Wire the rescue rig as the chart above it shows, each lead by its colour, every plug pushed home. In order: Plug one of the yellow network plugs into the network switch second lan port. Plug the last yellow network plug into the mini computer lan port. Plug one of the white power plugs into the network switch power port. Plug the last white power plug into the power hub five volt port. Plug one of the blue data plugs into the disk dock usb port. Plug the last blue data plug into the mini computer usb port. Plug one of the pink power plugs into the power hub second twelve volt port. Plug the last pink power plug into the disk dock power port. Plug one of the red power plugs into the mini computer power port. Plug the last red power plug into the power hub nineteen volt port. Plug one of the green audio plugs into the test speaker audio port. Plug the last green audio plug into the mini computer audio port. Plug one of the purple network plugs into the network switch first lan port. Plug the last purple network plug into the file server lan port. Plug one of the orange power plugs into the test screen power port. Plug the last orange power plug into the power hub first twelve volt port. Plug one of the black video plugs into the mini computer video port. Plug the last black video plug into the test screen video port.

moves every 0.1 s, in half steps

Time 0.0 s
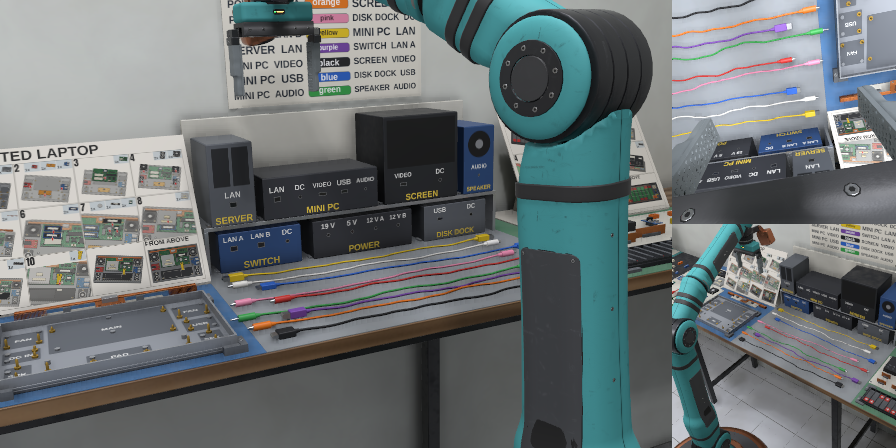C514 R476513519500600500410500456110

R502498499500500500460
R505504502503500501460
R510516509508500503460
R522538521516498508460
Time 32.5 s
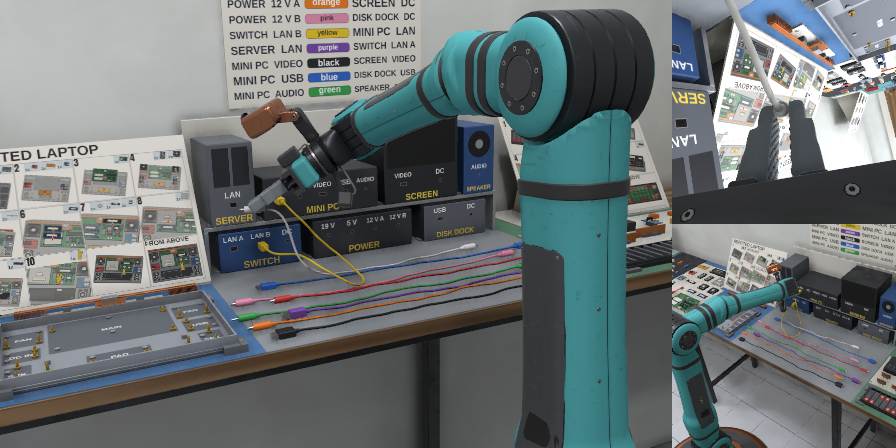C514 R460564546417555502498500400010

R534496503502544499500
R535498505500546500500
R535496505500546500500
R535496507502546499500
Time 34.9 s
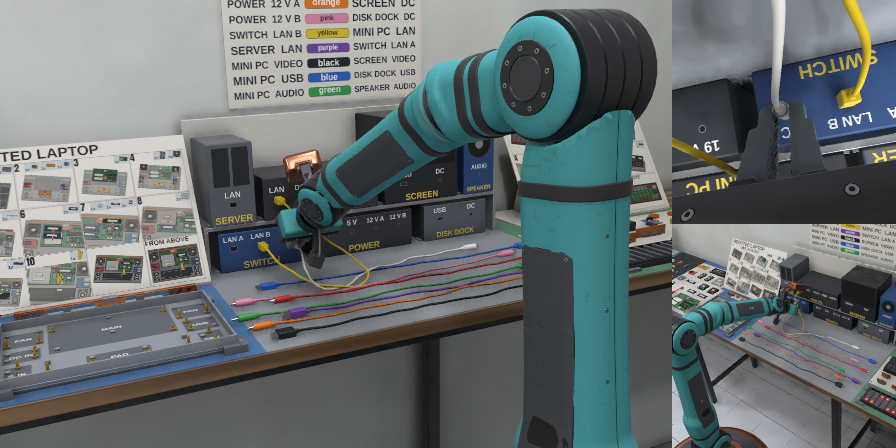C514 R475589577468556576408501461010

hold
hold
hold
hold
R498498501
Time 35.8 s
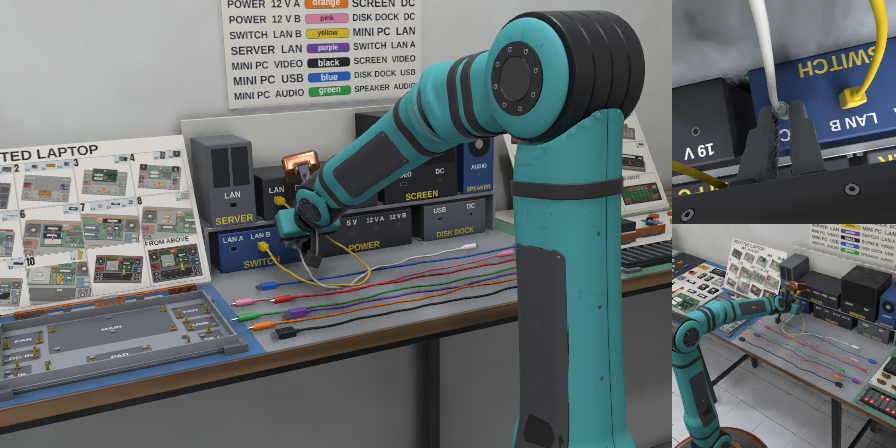C514 R474589579467555577408500461010

R493498514
R493498516
R493498514503500501500
hold
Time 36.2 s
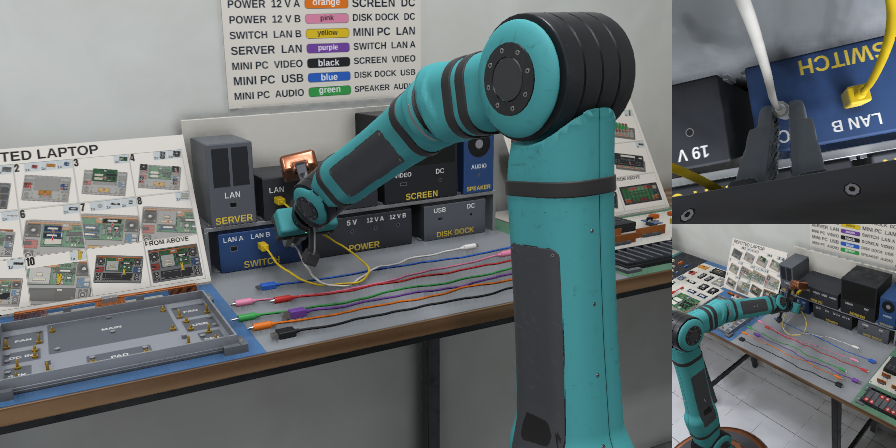C514 R473589582468556577408500461010

R497498508
hold
hold
R497496508
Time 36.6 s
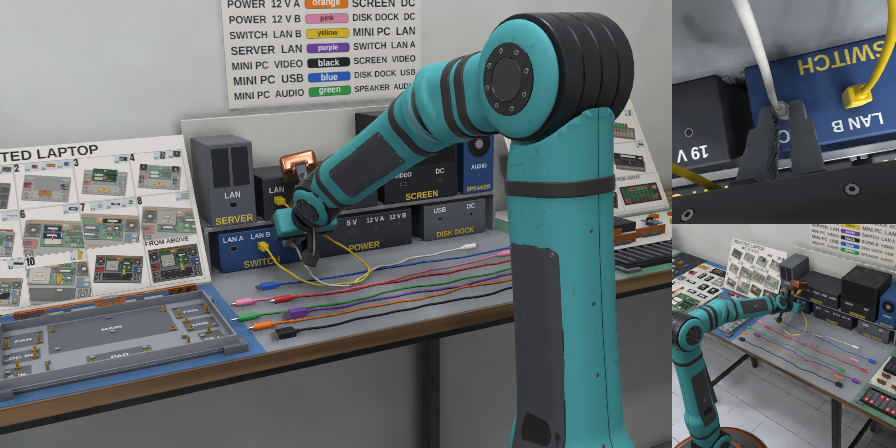C514 R473589582468555577408500461010

R496496510503500501500
hold
R496496506
R501496497
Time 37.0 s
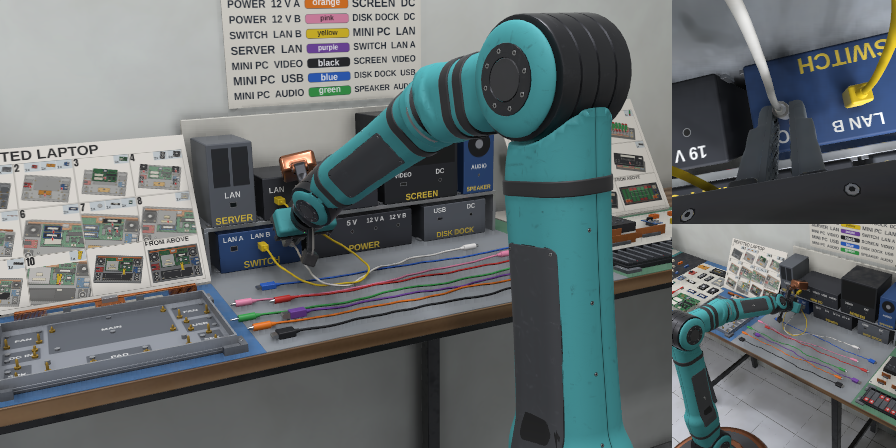C514 R473589583468555577408500462010

R503498490500498500500
hold
R502496488
R503496490497500499500
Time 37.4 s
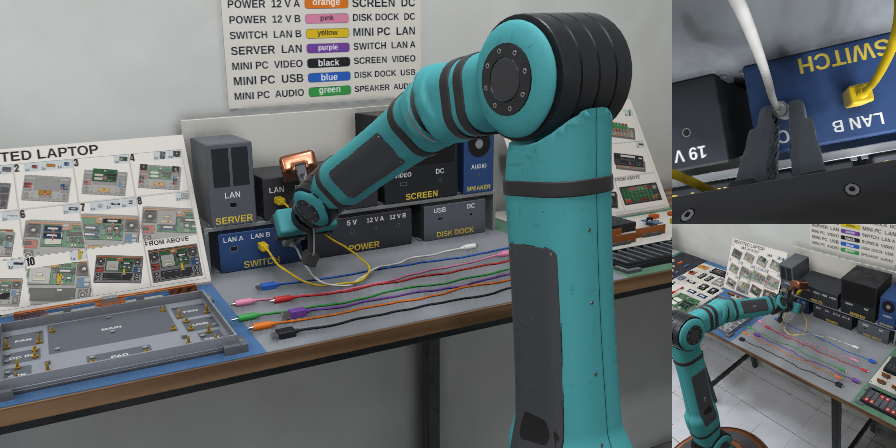C514 R473589583467555577408500461010

hold
hold
hold
R503498490500500500510
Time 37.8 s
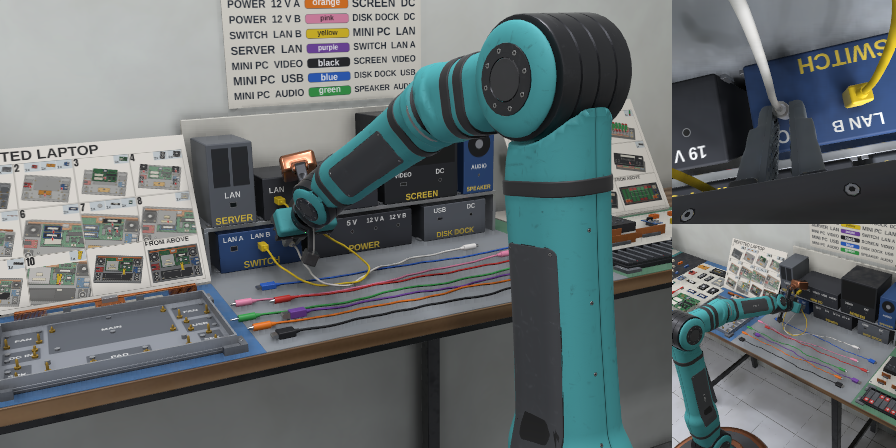C514 R473589583467555577408500461010

R502498488500500500508
R503496490
hold
R502500499
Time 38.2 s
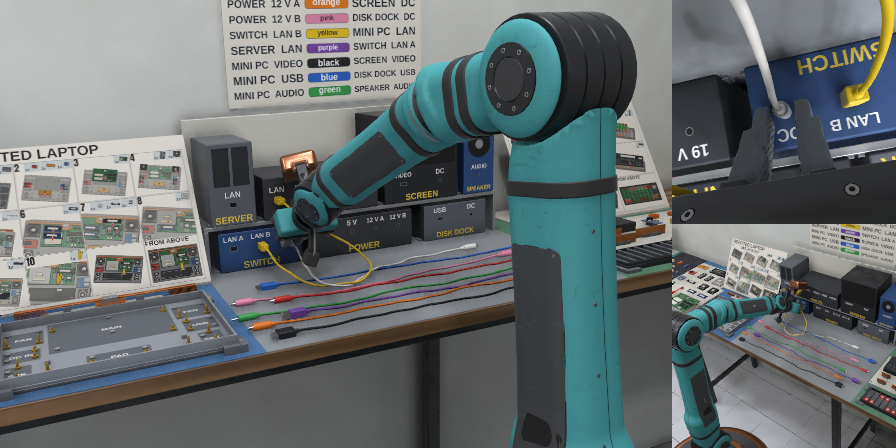C514 R473589581467555577408500461018

R504500490
R510500481
R512500471
R513504469
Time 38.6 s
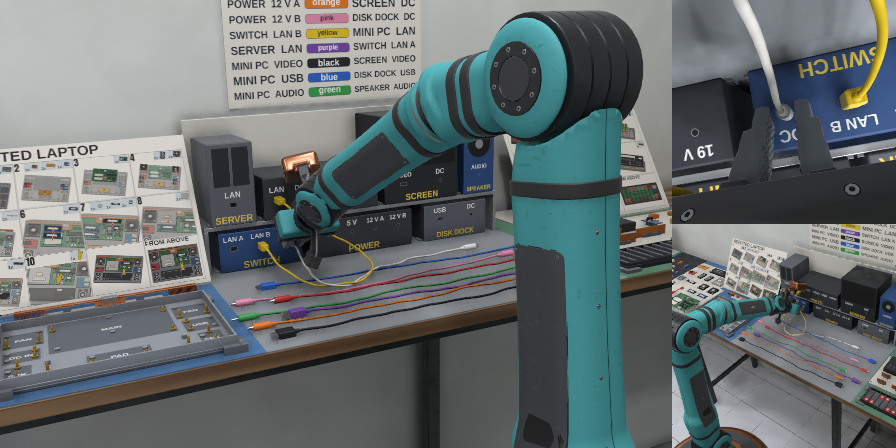C514 R474590579467555577408500461018

R511510474
R506512483
R503510490
hold
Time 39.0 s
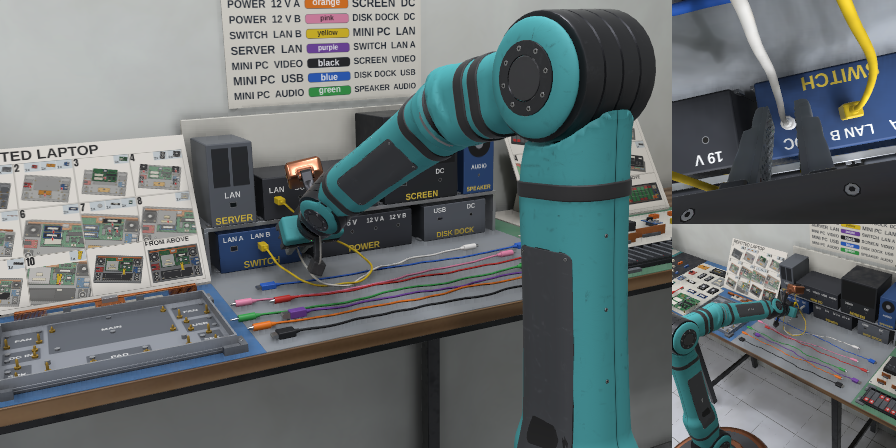C514 R476592575467555577408500461018

R501500497
R502498499500500500491
hold
hold
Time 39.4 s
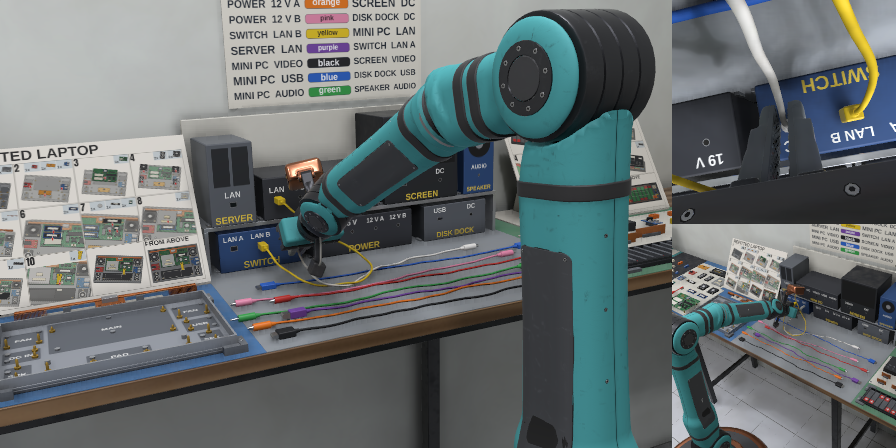C514 R476592575467555577408500461008

hold
hold
R498498505
R496498510
R493498516
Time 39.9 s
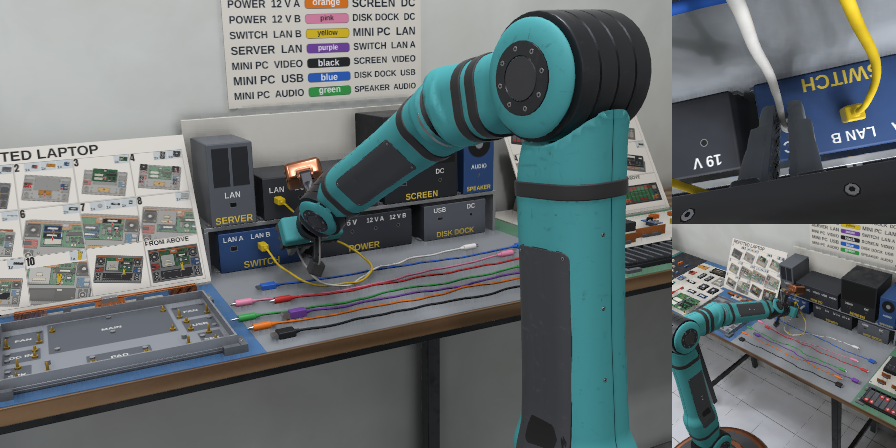C514 R475592577467555577408500461008

R495496513
R496496512503500501500
R496496510
hold
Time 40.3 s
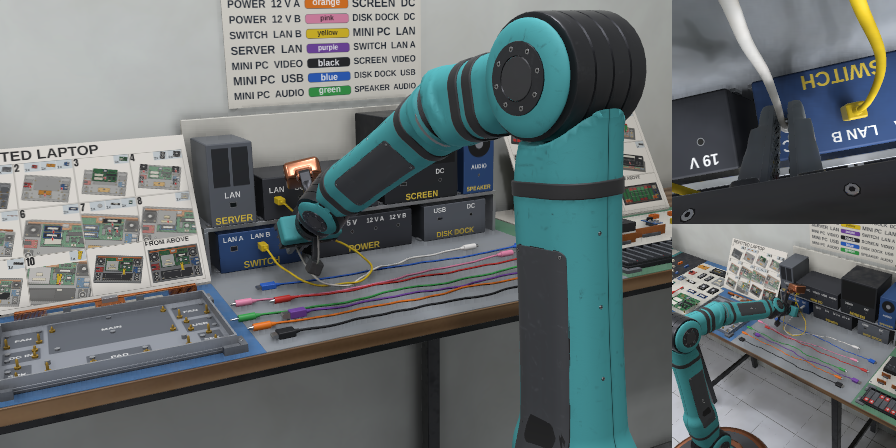C514 R475592578467555577408500461008

hold
hold
R496498512503500501500
R495498513
hold
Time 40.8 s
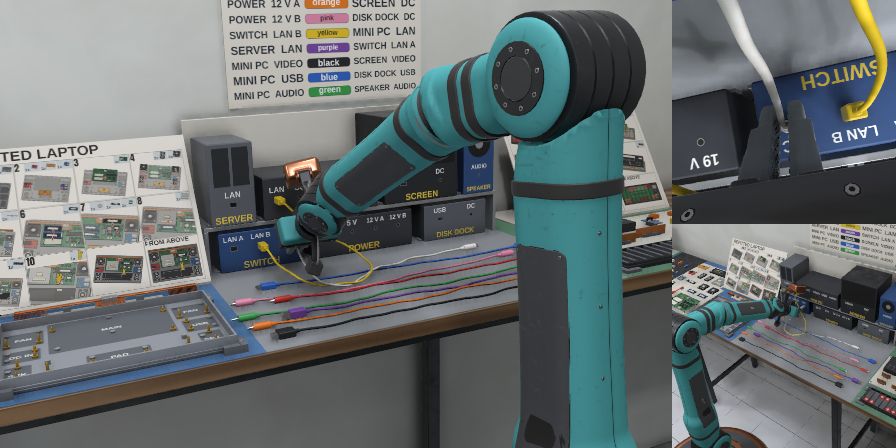C514 R475592578468554577408500461008

hold
hold
R500498504500500500500
R503498497497500499500
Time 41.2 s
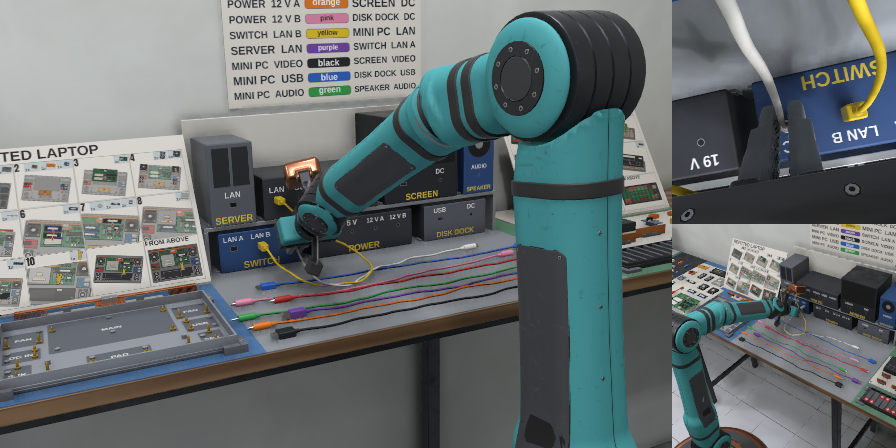C514 R475592578468555577408500461008

R502498495
hold
hold
hold
hold
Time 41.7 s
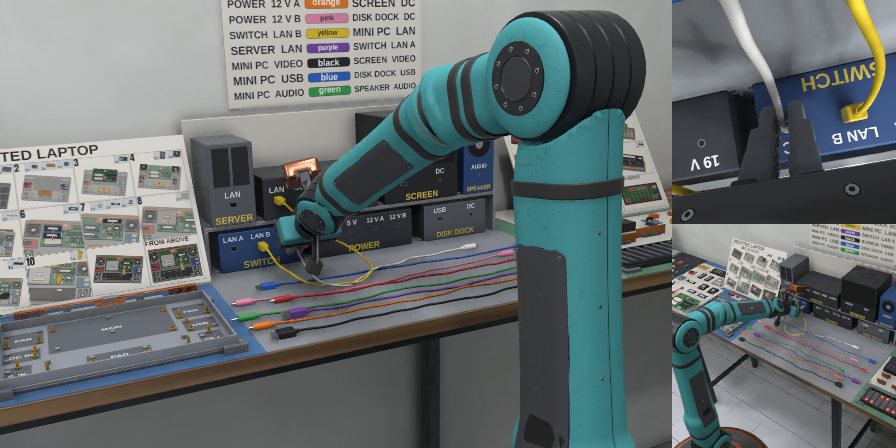C514 R475592578468556577408500461008

R503496497
hold
R503496497
hold
hold
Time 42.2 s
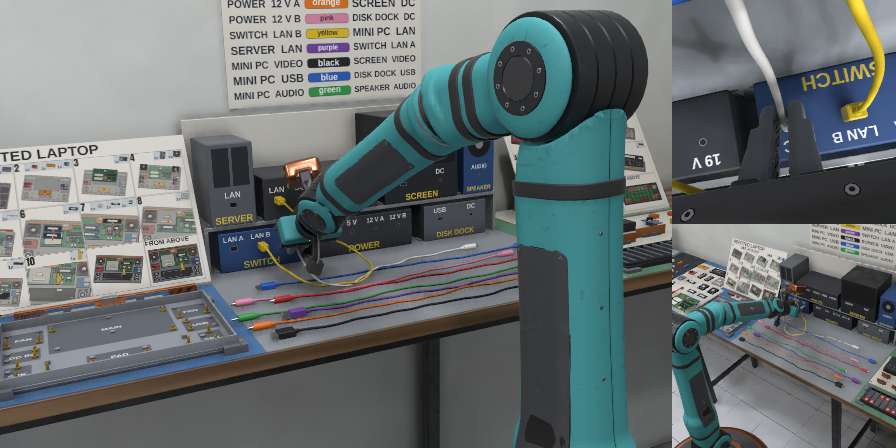C514 R475592577468556577408500461008

hold
R501498497500498500512
hold
hold
hold
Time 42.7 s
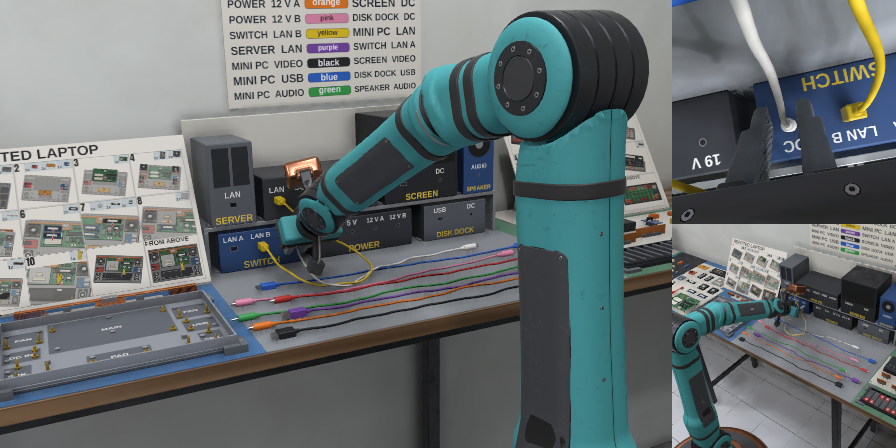C514 R475592577467556576408500461020

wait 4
R500498500
hold
hold
hold
R503484490
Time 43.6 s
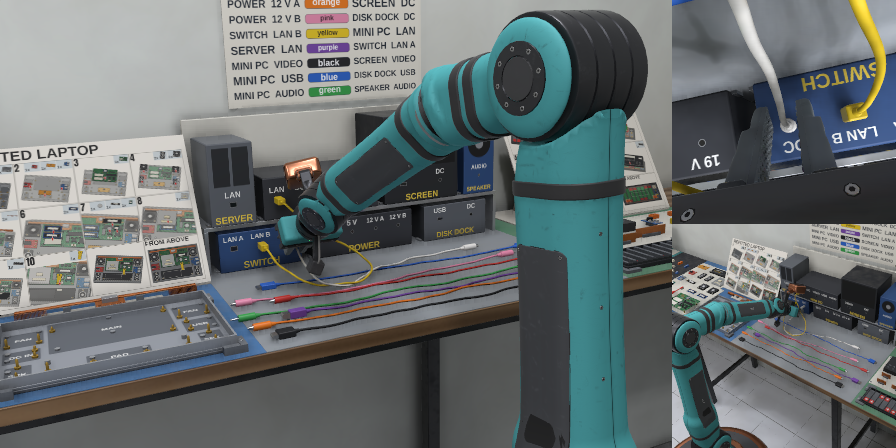C514 R475592577467556576408500461020

R507468480
R516440461
R523416445
R527398433
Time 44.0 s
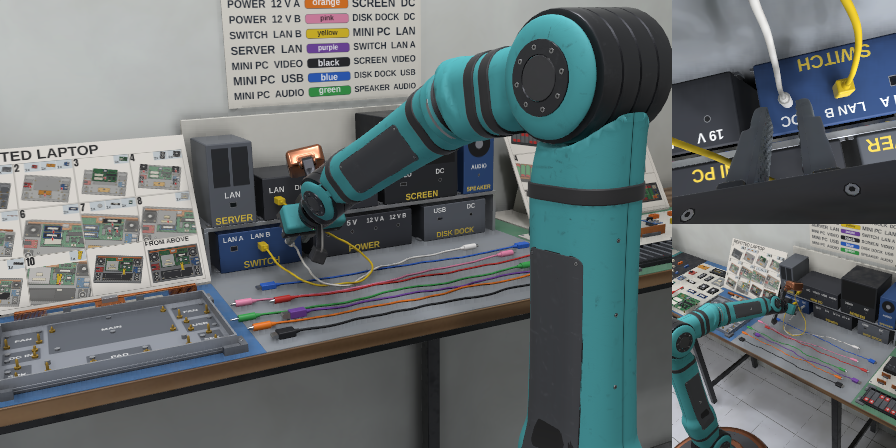C514 R477584572467556576408500461020

R530392430500502500500
R544396439500510500500
R558410452500520500500
R570440480497532499500
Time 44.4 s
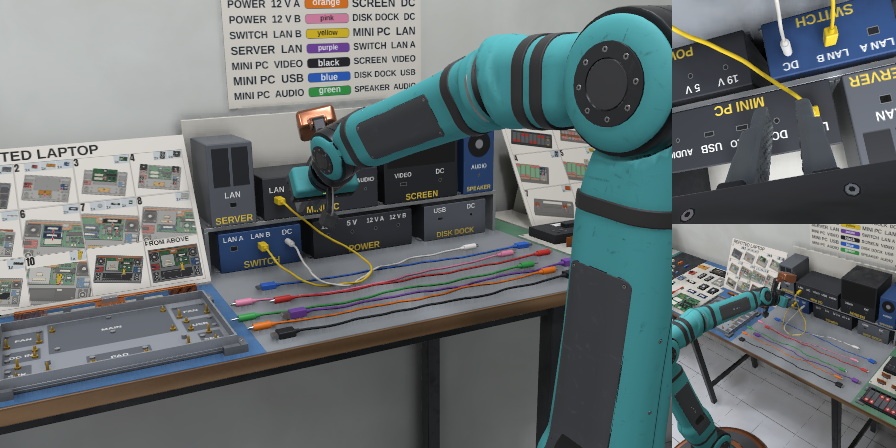C514 R485566561471555578406500465020

R578472505497540499500
R581492523497546499500
R581500530497548499500
R581502530498548501500
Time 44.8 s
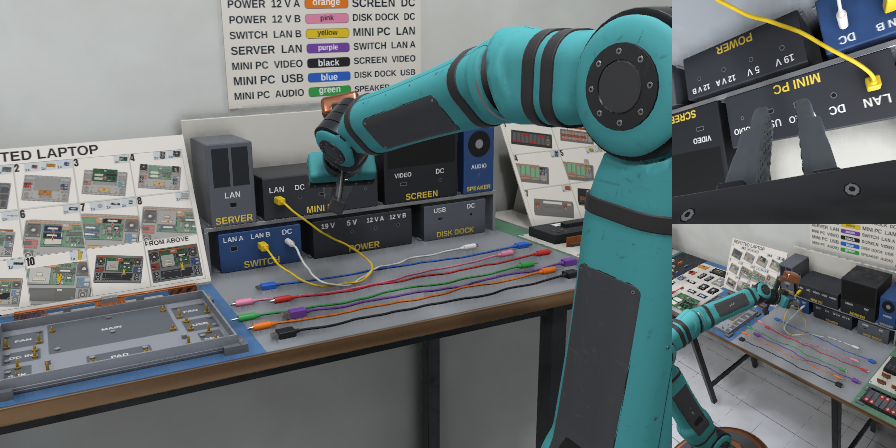C514 R498562563492557582400500490020

R581506530497548499500
R580512532497548499500
R578516533497548499500
R577520536498548501500
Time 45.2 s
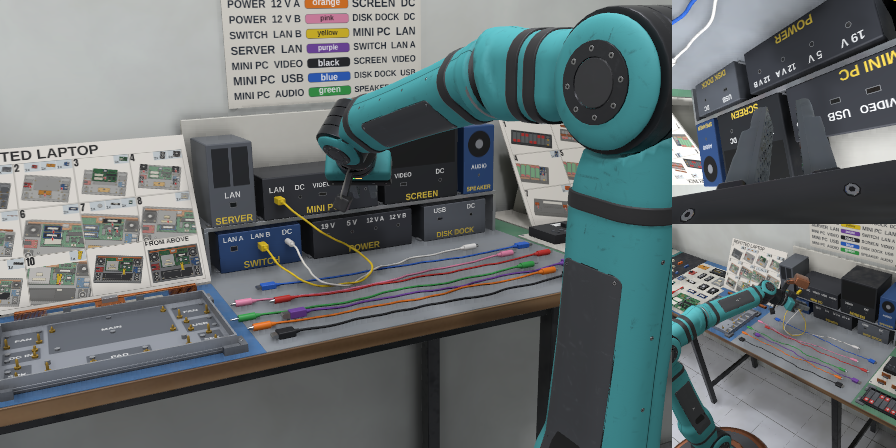C514 R512564569515559579402500519020

R580524537497548499500
R578526537497548499500
R576526538497548499500
R578524537498548501500
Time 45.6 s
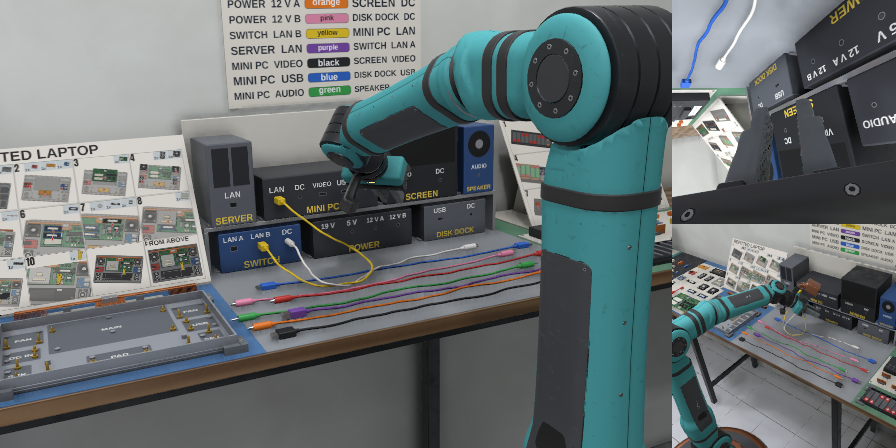C514 R526568576537560571412500547020

R578526537498548501500
R578526537498548501500
R575528536498548501500
R575526536498548501500
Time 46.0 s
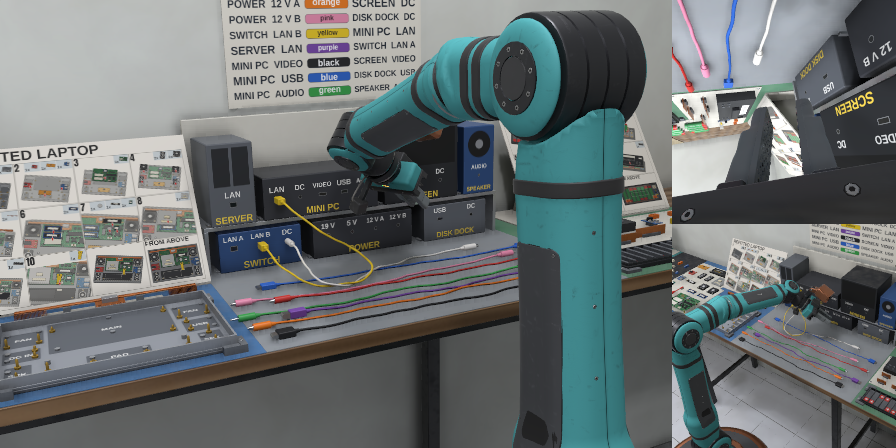C514 R539573583555561557429499570020

R577528536498548501500
R579534539498548501500
R578542542498546501500
R571560542498538501500
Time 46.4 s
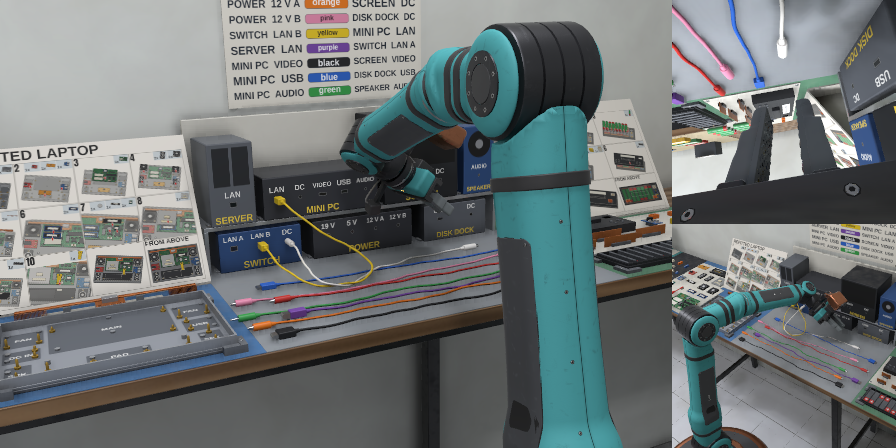C514 R553579590568563538452500588020

R560570540500526500500
R543566532500516500500
R528548521
R513526510
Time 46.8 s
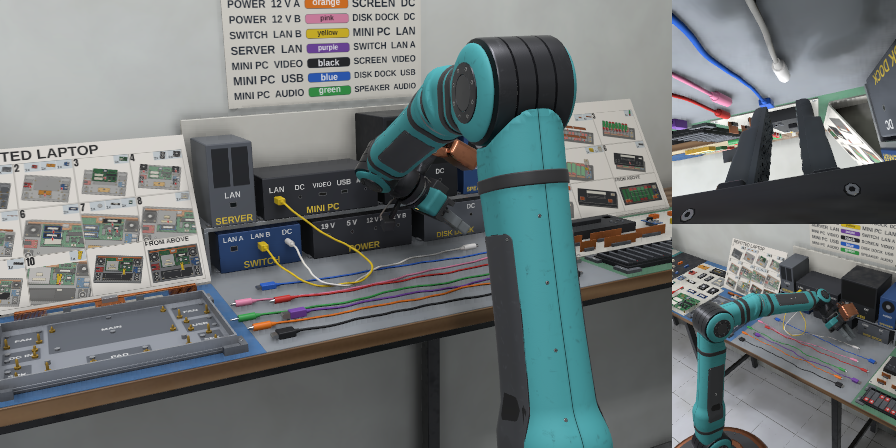C514 R562591597572563528464500593020

hold
hold
hold
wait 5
R500502500502498495500
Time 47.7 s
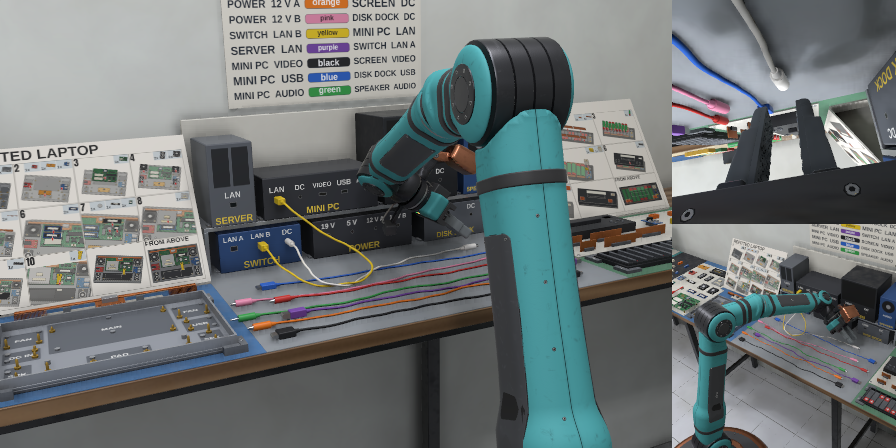C514 R562592597572563528464500593020

R503510501503498490500
R507522501505496487500
R510528503505496487500
R512530502504496490500
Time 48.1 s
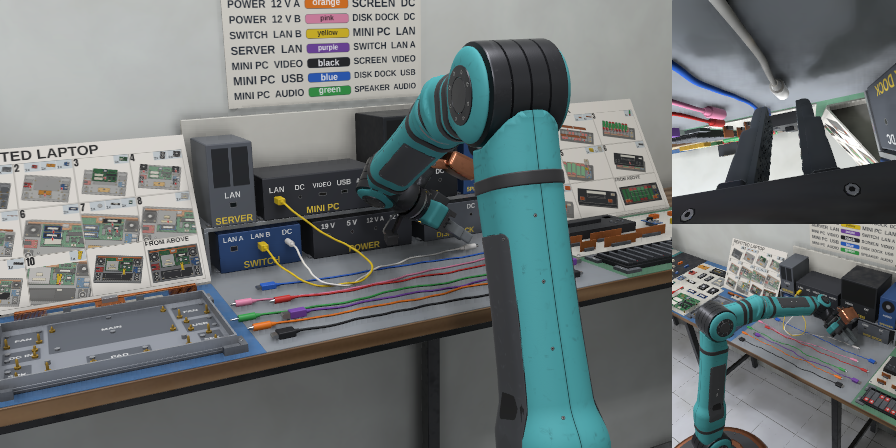C514 R564596598576558531462500592020

R510524503
R506516500
hold
hold
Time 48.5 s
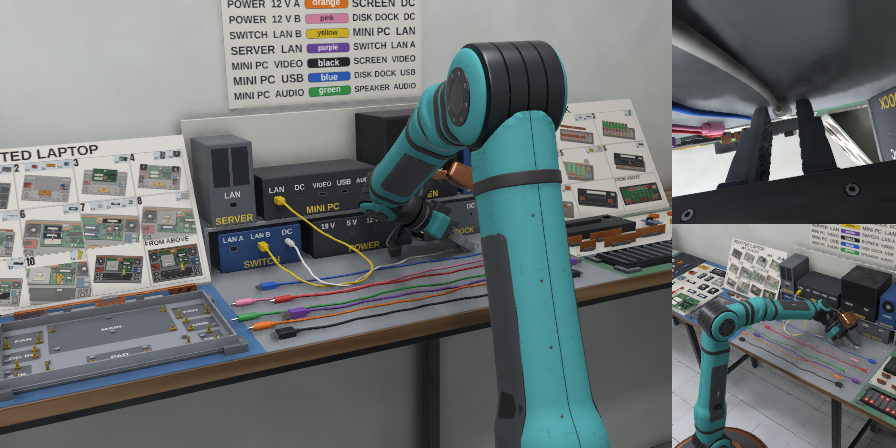C514 R565600599577555532461500592020

R499496498500500500480
hold
hold
hold
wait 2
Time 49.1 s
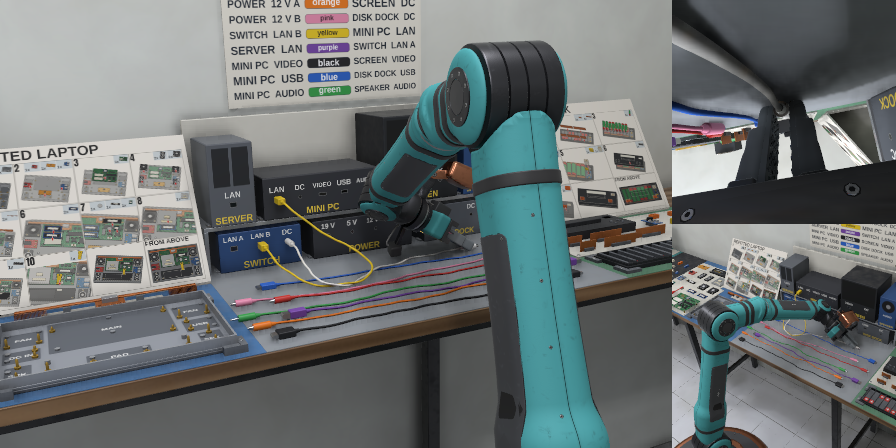C514 R565600599577555532461500592011

R501482493500496500500
R504464488500492500500
R506434478501484502500
R503414471501478502500
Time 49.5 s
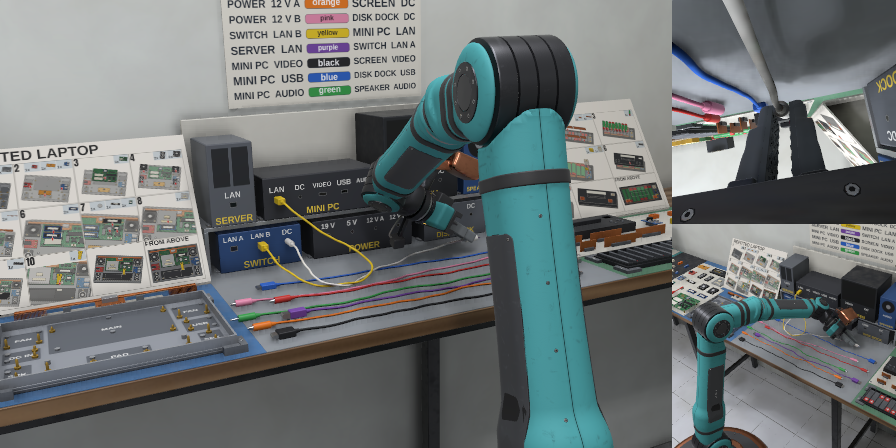C514 R566593597574556537455500589011

R491414463502468499500
R474432459502460499500
R456462460502456499500
R446480462500454500500
